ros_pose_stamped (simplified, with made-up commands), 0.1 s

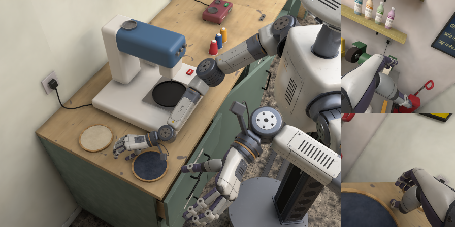R 747 -39 29, 62 4 -79, 78 7 62, 38, tips 15 22 124, 21 74 125, 4 74 125, -12 74 122, -27 77 110. L 524 424 565, 88 0 -48, -5 -99 -10, 96, tips 15 12 123, 21 -106 124, 4 -106 125, -13 -107 122, -28 -104 102. Camera 566 749 1203, -3 -65 -76, -100 9 -4
right_pose: {position: {x: 0.7473, y: -0.0394, z: 0.0289}, orientation: {x: 0.641, y: 0.695, z: 0.238, w: 0.224}}
right_gripper: {position: 0.0375}
right_thumb: {thumb_x: 0.0148, thumb_y: 0.0216, thumb_z: 0.1238}
right_index: {index_x: 0.0210, index_y: 0.0741, index_z: 0.1251}
right_middle: {middle_x: 0.0041, middle_y: 0.0742, middle_z: 0.1250}
right_ring: {ring_x: -0.0124, ring_y: 0.0744, ring_z: 0.1218}
right_little: {little_x: -0.0275, little_y: 0.0772, little_z: 0.1096}
left_pose: {position: {x: 0.5235, y: 0.4240, z: 0.5645}, orientation: {x: -0.858, y: 0.048, z: -0.511, w: 0.031}}
left_gripper: {position: 0.0960}
left_thumb: {thumb_x: 0.0150, thumb_y: 0.0120, thumb_z: 0.1231}
left_index: {index_x: 0.0211, index_y: -0.1056, index_z: 0.1242}
left_middle: {middle_x: 0.0039, middle_y: -0.1062, middle_z: 0.1253}
left_ring: {ring_x: -0.0126, ring_y: -0.1069, ring_z: 0.1215}
left_little: {little_x: -0.0282, little_y: -0.1044, little_z: 0.1022}

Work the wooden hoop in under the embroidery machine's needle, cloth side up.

right_pose: {position: {x: 0.7469, y: -0.0396, z: 0.0234}, orientation: {x: 0.641, y: 0.695, z: 0.237, w: 0.223}}
right_gripper: {position: 0.0391}
right_thumb: {thumb_x: 0.0153, thumb_y: 0.0199, thumb_z: 0.1241}
right_middle: {middle_x: 0.0041, middle_y: 0.0736, middle_z: 0.1252}
right_ring: {ring_x: -0.0125, ring_y: 0.0741, ring_z: 0.1218}
right_little: {little_x: -0.0275, little_y: 0.0771, little_z: 0.1096}
left_pose: {position: {x: 0.5238, y: 0.4240, z: 0.5644}, orientation: {x: -0.858, y: 0.048, z: -0.511, w: 0.031}}
